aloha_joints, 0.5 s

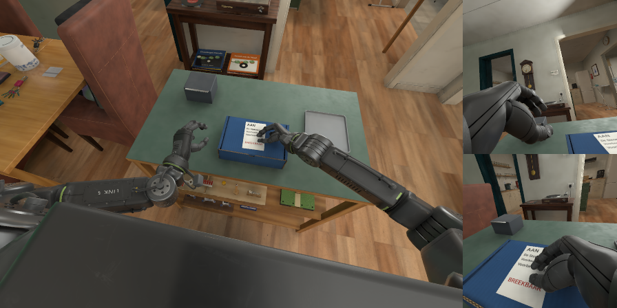R joints 38 39 -67 103 33 -30 81, 504 -12 87, -3 73 -68, 100 5 0, 10, tips 13 30 104, 20 48 106, 6 56 108, -8 34 55, -18 33 50. L joints 10 60 -64 135 -60 -65 130, 423 158 175, 76 -38 -53, -65 -36 -67, 22, tips 13 -22 105, 20 -57 105, 5 -57 105, -8 -33 55, -18 -33 50. Torso joints 775. Base. Camera 117 13 629, 49 10 -87, 20 -98 0
[0.179, 1.048, -1.123, 2.350, -1.055, -1.131, 2.269, 0.28, 0.013, -0.022, 0.105, 0.020, -0.057, 0.105, 0.005, -0.057, 0.105, -0.008, -0.033, 0.055, -0.018, -0.033, 0.050, 0.657, 0.683, -1.166, 1.791, 0.571, -0.518, 1.406, 0.12, 0.013, 0.030, 0.104, 0.020, 0.048, 0.106, 0.006, 0.056, 0.108, -0.008, 0.034, 0.055, -0.018, 0.033, 0.050, 0.775, 0.000, 0.000, 0.000]

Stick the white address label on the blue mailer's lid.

[0.180, 1.046, -1.123, 2.349, -1.054, -1.131, 2.267, 0.28, 0.013, -0.022, 0.104, 0.020, -0.057, 0.105, 0.005, -0.057, 0.105, -0.008, -0.033, 0.055, -0.017, -0.033, 0.050, 0.616, 0.592, -1.139, 1.791, 0.487, -0.591, 1.436, 0.06, 0.013, 0.030, 0.104, 0.020, 0.048, 0.106, 0.004, 0.047, 0.104, -0.008, 0.034, 0.055, -0.018, 0.033, 0.050, 0.775, 0.000, 0.000, 0.001]
